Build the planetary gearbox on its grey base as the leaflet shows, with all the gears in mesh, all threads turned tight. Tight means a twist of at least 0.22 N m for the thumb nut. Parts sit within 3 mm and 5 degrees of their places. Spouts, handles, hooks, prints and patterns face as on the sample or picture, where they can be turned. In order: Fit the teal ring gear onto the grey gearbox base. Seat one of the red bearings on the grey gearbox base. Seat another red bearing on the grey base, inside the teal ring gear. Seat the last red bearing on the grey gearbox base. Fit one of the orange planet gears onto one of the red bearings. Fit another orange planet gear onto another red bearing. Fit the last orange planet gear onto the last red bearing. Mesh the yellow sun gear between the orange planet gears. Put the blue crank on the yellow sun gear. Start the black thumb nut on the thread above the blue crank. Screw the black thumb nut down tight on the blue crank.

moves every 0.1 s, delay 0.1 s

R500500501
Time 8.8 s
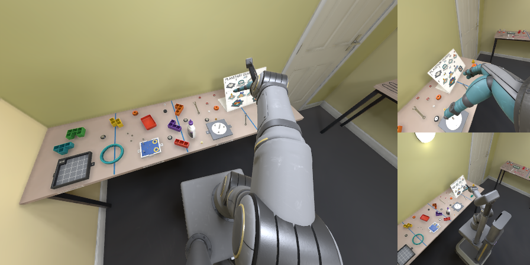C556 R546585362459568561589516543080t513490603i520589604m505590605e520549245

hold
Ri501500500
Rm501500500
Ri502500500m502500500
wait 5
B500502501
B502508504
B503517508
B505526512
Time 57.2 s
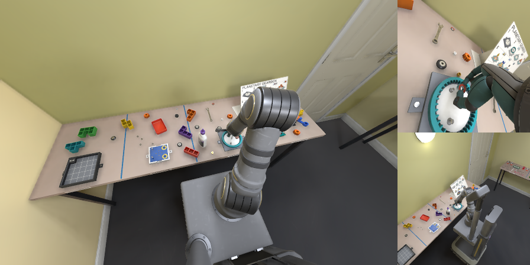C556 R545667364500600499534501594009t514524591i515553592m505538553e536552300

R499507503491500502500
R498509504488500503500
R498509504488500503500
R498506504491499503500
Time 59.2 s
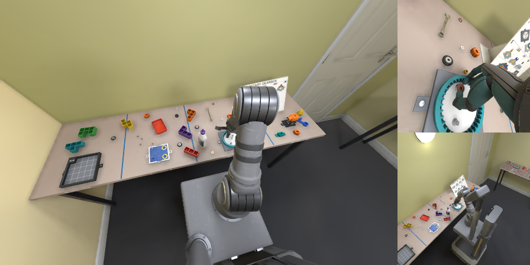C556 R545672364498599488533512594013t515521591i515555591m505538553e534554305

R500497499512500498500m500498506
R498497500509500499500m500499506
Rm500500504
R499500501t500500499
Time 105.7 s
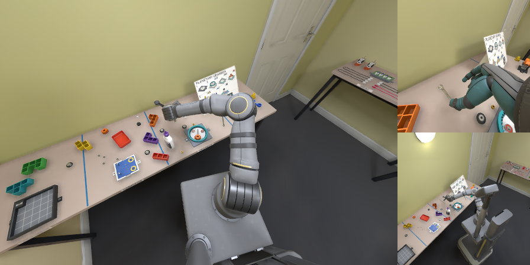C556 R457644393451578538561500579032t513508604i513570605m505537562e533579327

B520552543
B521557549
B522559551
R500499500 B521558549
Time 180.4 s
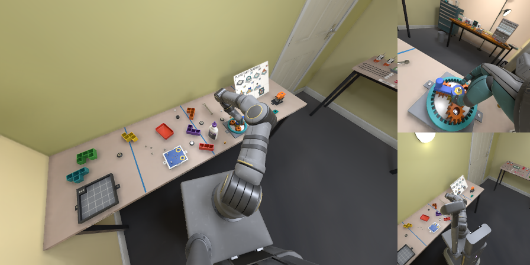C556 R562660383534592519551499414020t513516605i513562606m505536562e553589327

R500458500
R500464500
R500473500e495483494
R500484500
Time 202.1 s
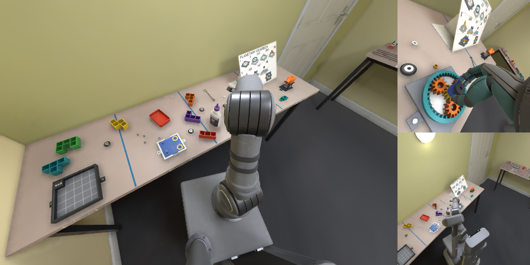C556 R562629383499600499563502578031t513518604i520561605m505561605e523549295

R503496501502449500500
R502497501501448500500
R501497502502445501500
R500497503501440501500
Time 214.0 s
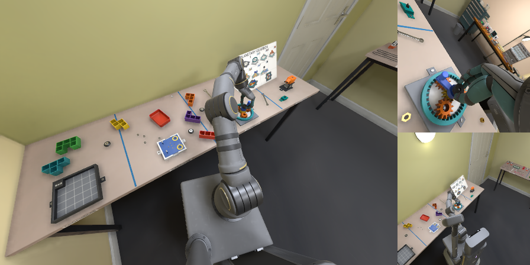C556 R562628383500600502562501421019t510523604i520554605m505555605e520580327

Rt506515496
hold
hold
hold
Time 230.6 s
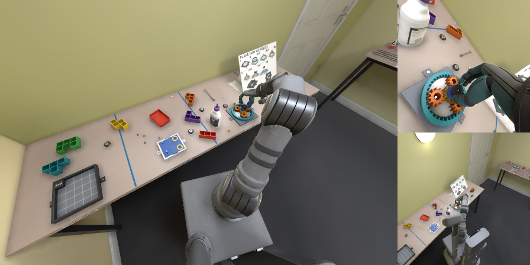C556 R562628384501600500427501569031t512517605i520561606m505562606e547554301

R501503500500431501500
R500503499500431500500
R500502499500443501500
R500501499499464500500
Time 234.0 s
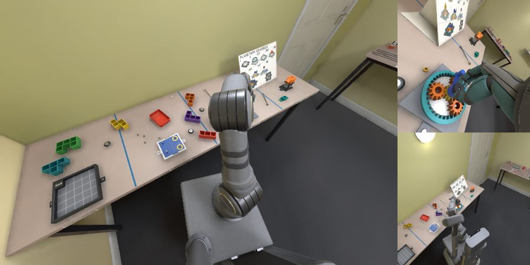C556 R563629383498600500593502537019t513523604i521555606m506554605e514554302

R499499501499567499500
R499499501499567499500
R499500502499566499500
R499500502499566500500
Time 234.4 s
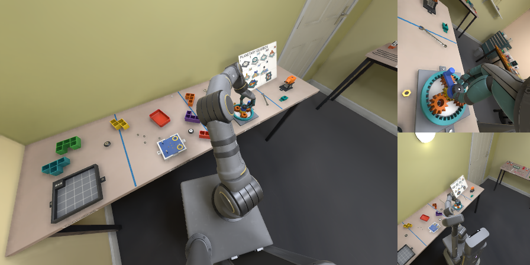C556 R563629383499600502589501455019t512522605i521554605m506554605e512573321

R499500501498555500500
R499500500498535500500
hold
hold
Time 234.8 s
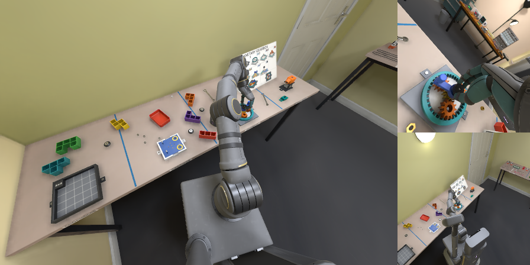C556 R562629383500600501554501416019t511523604i521554605m506555605e522583329

hold
hold
R500499500499498500500t504512497i498493498m499494498
R500499501499495500500t501504499i499498499m500498499
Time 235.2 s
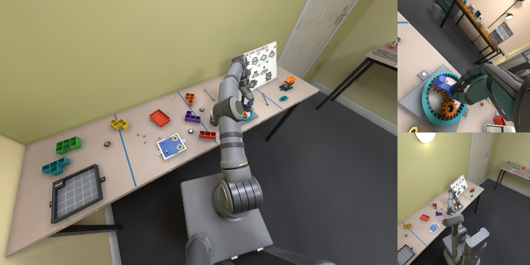C556 R562629383500600501549500413019t512523605i521554606m506554605e524584330

R500499500499488500500t500499500i500501500m500501500
R500498500500479500500t500499500m501501500
R500497500500463500500t500498500i500501500m500502500
R500497500500448500500t500498500i500502500m500502500
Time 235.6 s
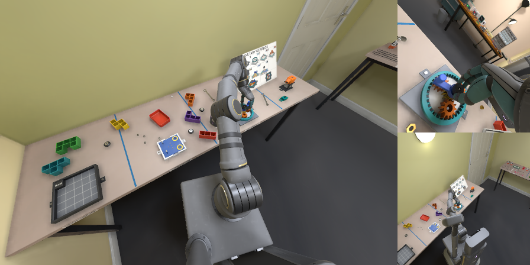C556 R562629383500600501561501421023t512521605i521556606m506556606e518580327

R500497500499437500500t500495500i500506500m500505500
R499498499499432499500t500497500i500505500
R499499499499430499500t501498500i500503500
R499500499499430499500i499500500
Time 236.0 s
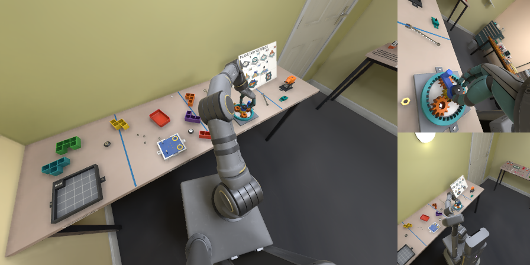C556 R563628384499600501597501477031t512518605i521562606m506561606e510564312

R499501500500430499500m500500499
R499502500500431499500
R499502500500434500500
R500501500500437500500
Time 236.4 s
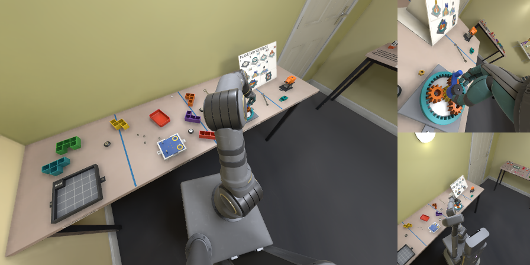C556 R562628383499600499585501552031t513517605i520561606m506561605e518551298

R500499501501441500500
R501497501502446500500
R502496501502449500500
R502497502501448500500
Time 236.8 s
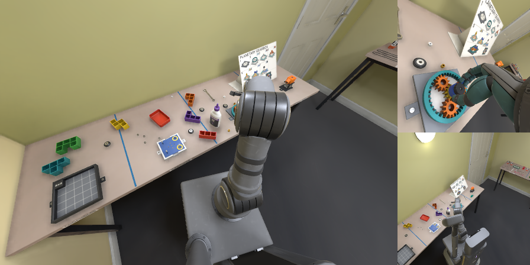C556 R562629383500600499536501593031t513517605i520561606m506561605e532548292

R501497503501444500500
R500498503501439501500
R500498503502435502500
R500499502501433503500
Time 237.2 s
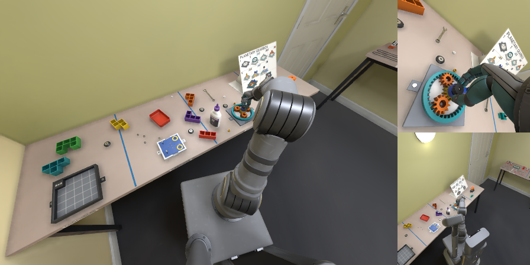C556 R562628383502600498483502599031t513517605i520561606m506561605e539549294

R500500502501431503500
R500501501500431502500
R501502500500431501500
R501502500500431501500
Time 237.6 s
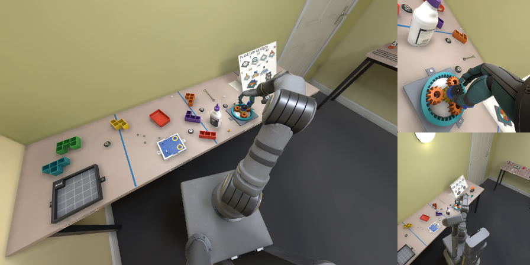C556 R562628384501600500414501552031t513517605i520561606m506561605e553562308

R501503499500432500500
R500502499500445501500
R500501499500466500500
hold
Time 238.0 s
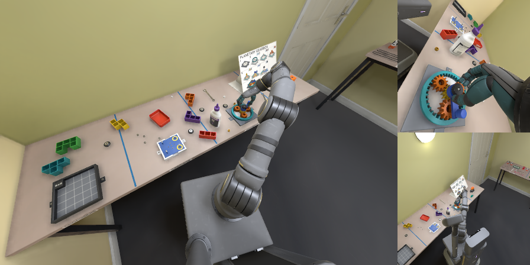C556 R562629384500600501401500483031t513517605i520561606m506561605e556578320

hold
hold
hold
R500499500500501500500t500504500i500495500m500497501
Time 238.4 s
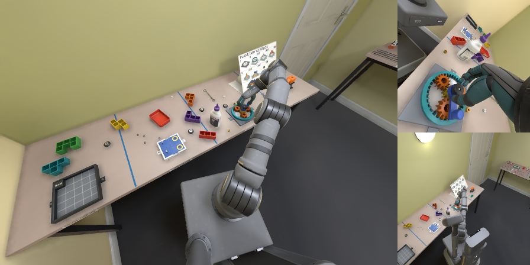C556 R562629384500600501403500476031t513517605i520561606m506561605e556579321

R500499500500503500500t500506500i500494500m500496501
R500499500500506500500i500494500m500495500
R500500500500510500500t500501500i500493500m500494500
R500500500500520500500i500498500m500494500
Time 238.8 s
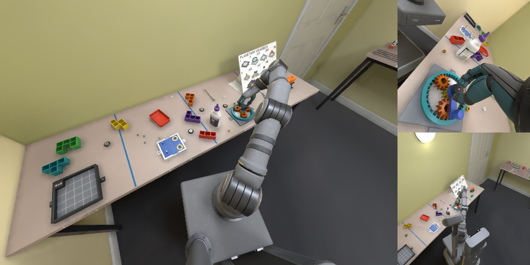C556 R562629384500600501402500481023t513521605i520555606m506556606e556578320

R500500500500532500500i500499499m500494499e495469480
R501500500500546500500t501506499i499495499m500499499
R501500500500557500500t501512497i499492498m500497498
R501499500500563501500t502516496i499491498m499496498
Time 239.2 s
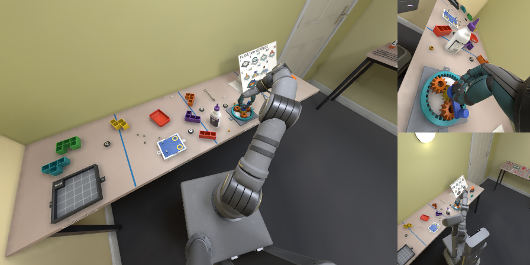C556 R562629384501600500401501516021t512520605i520554606m506554605e555570315

R501499500500566501500t502512497i499492498
R500499500500566500500
R500500499500566500500t502513497
R500500499500566500500
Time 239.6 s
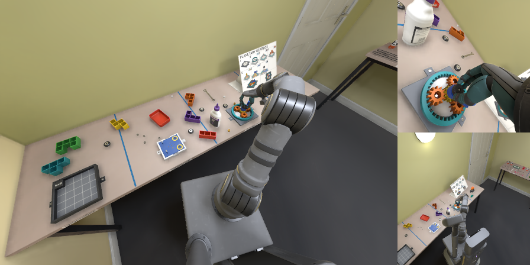C556 R562629384500600499445500584019t511521605i521553606m505553605e545553299

R500500499500565500500t503515496i498492497m500495498
R500500499500561499500t504516496i498491497
R500500499501556499500i498490497
R499500500501551499500m500493497
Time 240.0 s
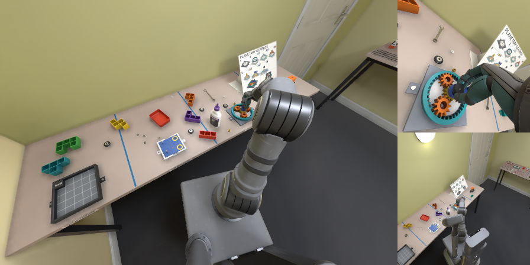C556 R563629383500600499512501599019t511523604i521555606m505555605e535548292

R499500500501549500500t504514496i498488496
R499500501500549499500
R499500501500552499500
R500499501500558498500e449519526
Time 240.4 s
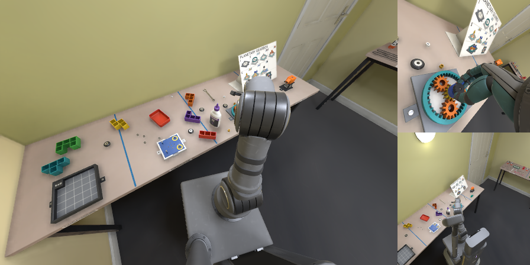C556 R562629383498600500563502578018t512523604i521554606m505555605e524549295

R500499501500563498500
R499498501499566497500
R499498501499566498500
R499499501499566498500
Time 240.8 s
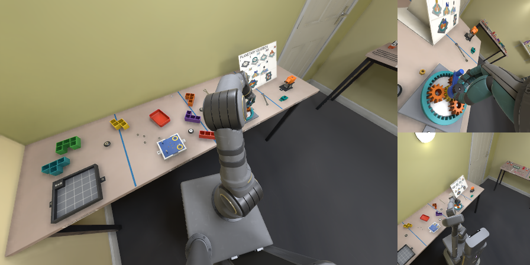C556 R563629383498600501598501517019t512522604i521554606m505554605e510558306

R499499501499566499500
R498499501499567499500
R498499501498567500500
R498500501498566500500
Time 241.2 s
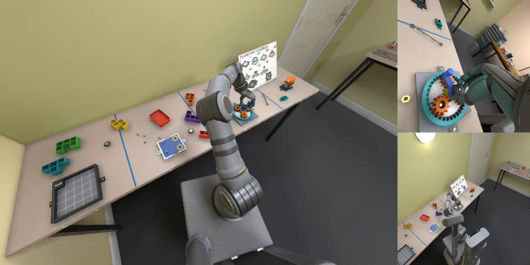C556 R563629383500600502584501446019t511522604i521553606m505554605e512574321

R498500500498553500500
R499500500498532500500
Rt506515496
hold
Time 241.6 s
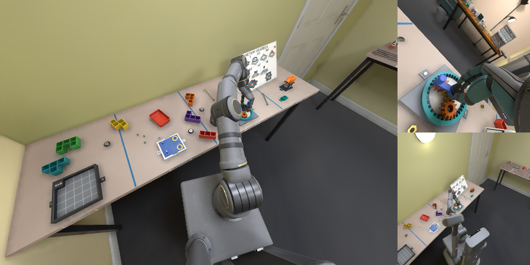C556 R562629383500600501551500414019t511523604i521554606m505554605e523584330

hold
hold
R499500500499498500500t504511498i498492498m500495499
R499499500499496500500t501503500i499498500m500499500
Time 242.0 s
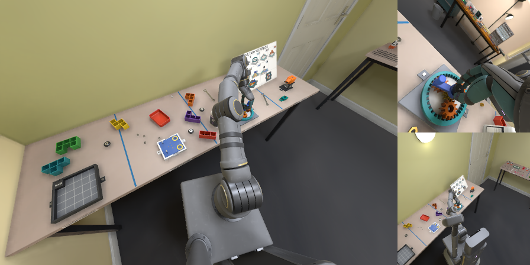C556 R562629383500600501550500413019t512523604i521554606m505554605e524585330

R499499500499489500500t500499500i500501500m500501500
R499498501500479500500t500499500m500501500
R500498501500463500500t500498499i500501499m500502499
R500497500500448500500t500498500i500502500m500502500
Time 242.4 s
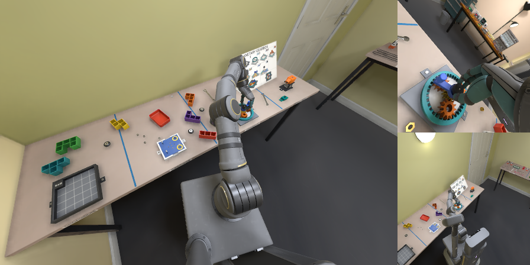C556 R562629383500600501562500421023t512521605i521556606m505556605e520583328

R500497500499437500500t500496500i500506500m500505500
R500498499499431499500i499506500m500505500
R500500499499429499500t501498500i499503499m501503500
R499501499500429499500
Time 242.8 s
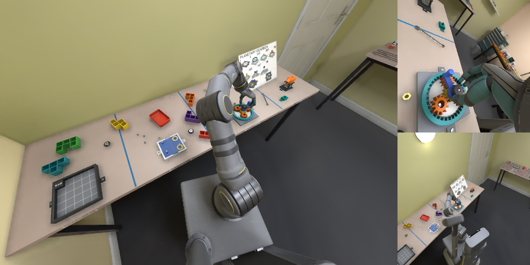C556 R563628384499600501599501487032t512518605i520562606m505562605e509564312

R499501499500430499500
R499501500500431500500
R499501500500434500500
R499501501500437500500
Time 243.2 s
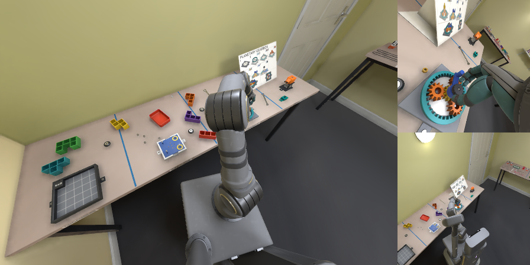C556 R562629383499600499580501560031t513517605i520562605m506562605e518551298

R500500501501442500500
R501499501502447499500
R502498501502450499500
R502499501501448500500
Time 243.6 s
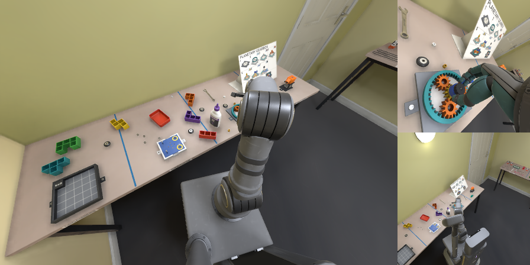C556 R562629383500600499536501593031t513517605i520562605m506562605e529548293

R501500502501443501500
R501499503502450502500
R500498503503466502500
hold
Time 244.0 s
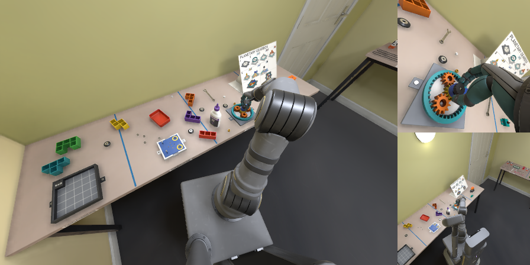C556 R562629383501600500476500597031t513517605i520562605m506562605e541550294

hold
hold
hold
Rt500504500i500498500m500497500
Rt500506500i500496500m500495500
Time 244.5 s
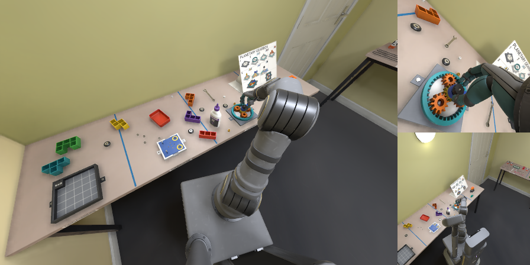C556 R562629384500600501471499596030t513518605i520561605m506561605e542550295

R500500500499500500500t500506500m500495500
Rt500501500i500496500m500495500
R500500501i500496500m500495500
Rm499500500
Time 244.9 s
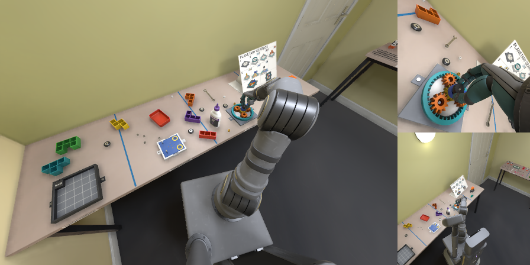C556 R562629384500600500471500596023t513520605i520556605m506556606e542550295

Ri500496500m500500499
Rt500507499i500498500m500496499
Rt502520494i499493497m500490496
Rt502526491i498490496m499487495
R500500500500501500500t502524491
R500500500500507500500i498490497
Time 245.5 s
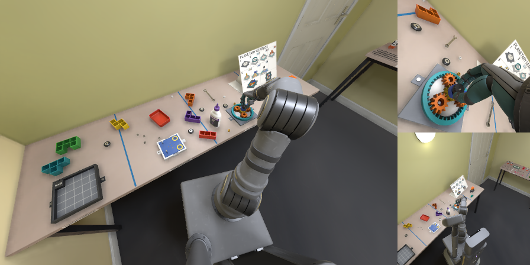C556 R562629384500600500471500596019t513523604i520554605m505555605e542550295

R500500501500515500500
R500500500500528500500m500487495
R501500500500539500500
R501501500500546500500
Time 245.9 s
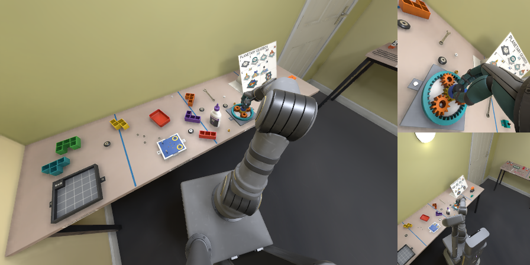C556 R562629383500600500490500599019t513523604i519555605m505555605e540549294

R500501500500548500500t501524491i499488496m499486494
R500501500500549500500t502527489i499486495m499484493
R500500500501549500500t502529487i498485495m499483492
R500500500501537499500t503531487i498485495m498482492
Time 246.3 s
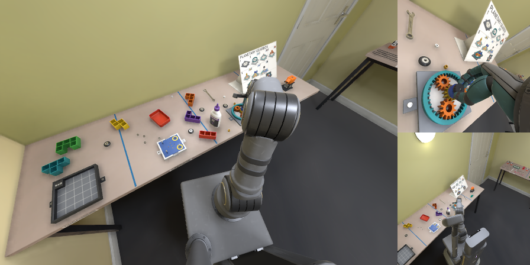C556 R562629383499600500548501588018t513524604i520554605m507555605e528548293

R500499500501522499500
hold
hold
hold
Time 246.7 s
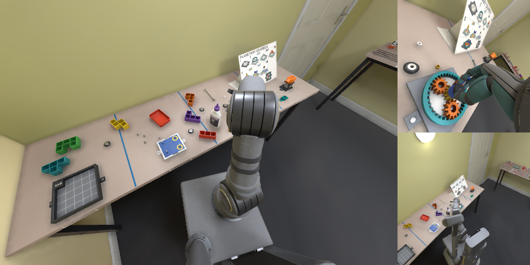C556 R562629383500600501563500577017t512524604i521554605m502553605e524549294

hold
R501500500499514500500
R501500500499527500500e474510514
R500500500500538500500
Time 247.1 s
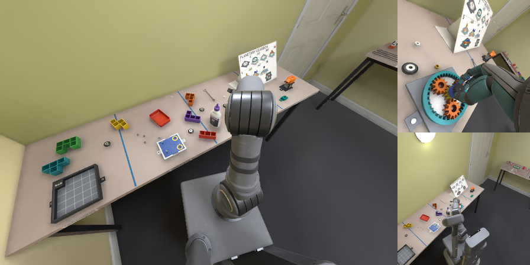C556 R562629384499600500569500573017t512524604i521554605m502553605e523549295

R500500500500542499500
R500500500500544499500t506530486i496485494m502484492
R500500500500542499500
R500500499500530500500
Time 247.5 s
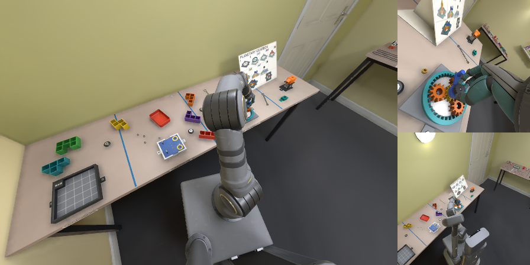C556 R562629384500600500596500529016t508524604i521553605m503554605e511557304

R500500499500517500500
Rt512530487m501481491
hold
hold
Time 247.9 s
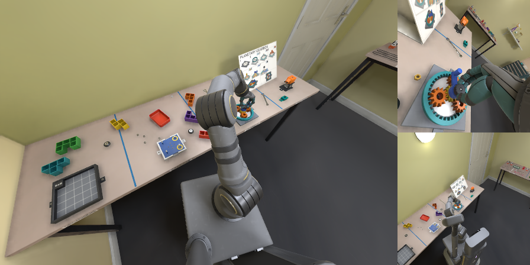C556 R562629384500600501599499515017t506525603i521553604m506555605e509559307

Rt513530486m497481491
R500500499500508501500
R500500499500521501500
R500500499500526500500t514530486i497485494
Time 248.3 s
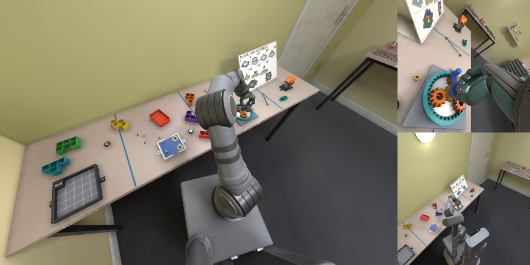C556 R562629384500600501600500507016t507525603i521553605m502554605e508561308

hold
R500500499500510500500t515530486i496483493
hold
hold
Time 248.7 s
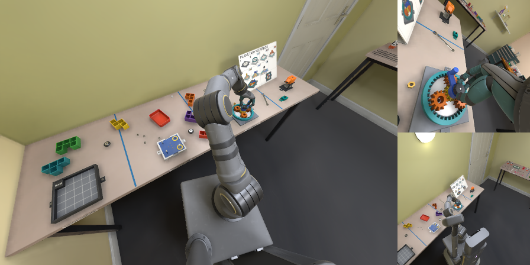C556 R562629384501600501600499491015t507525603i522553605m502553605e508564312

hold
R501499499500515501500
R500500499500526501500t516530486i495482493
R500500500499525501500
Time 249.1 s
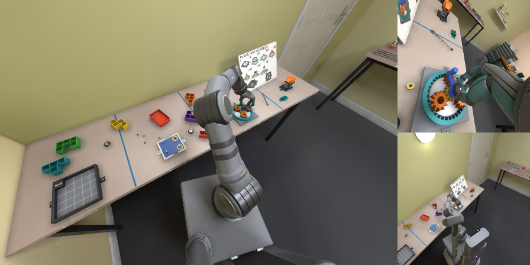C556 R562629383500600501598500480015t507525603i521554605m502551604e508566314

R500500502500516500500
R500500502t517530485m503487493
Rm502490494
hold
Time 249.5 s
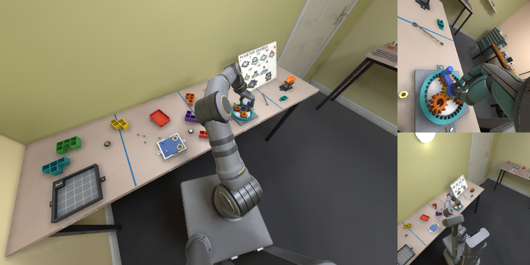C556 R562629383500600500594499466013t509526603i518555605m504548603e509569317

Rt506529487i499484495m500490495
R501499505500499501500t503515495i500492498m500495498
R501499505501497501500t501500500i500499500m501500500
R501499505501492500500t502498500i499500500m500501500
R501499505501484500500t502498500i499501500m501501500
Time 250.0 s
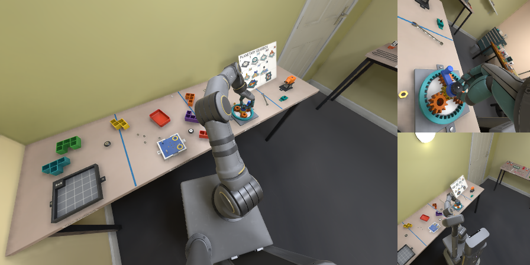C556 R562629383500600500594500467014t507526603i519556606m504550604e509569317

R501498504500472500500t502498500i499502500m501501500
R501497504500458500500t502498500i500502499m501502499
R501497504501447500500t503493500i500506499m501509500
R501498505501440500500t503494501i501507500m501512501
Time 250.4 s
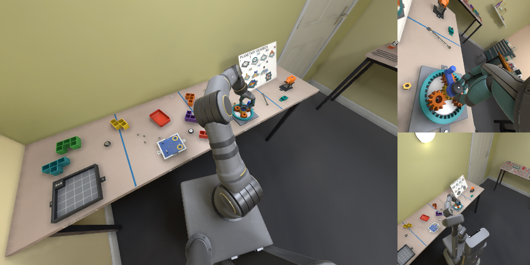C556 R562629383500600499600500490019t509523603i518559606m504551604e508564312

R499501501500438500500t503496501i501503500m501511501
R499503500500438500500t502499501i501499500m501504501
R499502500500449500500i501497500m500500501
R500500500501467500500m500498500
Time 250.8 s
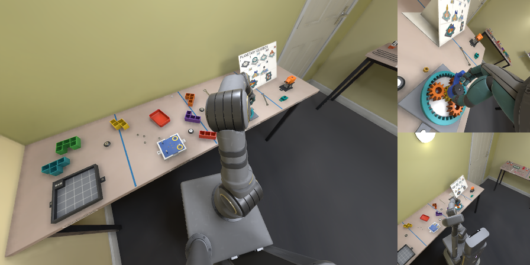C556 R562629383500600499584501555034t512517604i519563605m505563605e516552299

hold
Rm500499500
hold
hold
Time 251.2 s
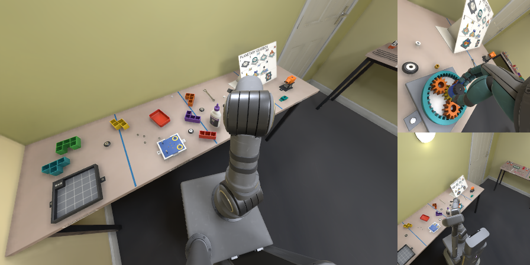C556 R562629383500600500564500577031t513517605i520561605m505562605e523549295

Rt500503500i500497500m500497500
Rt500505500i500495500m500495500
Rt500505500i500495500m500495500
Rt500505500i500495500m500495500
Rt500505500i500495500m500499500
